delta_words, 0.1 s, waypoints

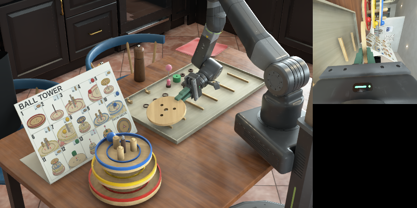R 83 1068 1664, -67 23 -71, -16 -97 -16, 12. Base. Camera 1152, 0 55 84, 100 1 0

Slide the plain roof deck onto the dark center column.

R left 1 up 1 near 1 tipaway 0 close 12 B500500500
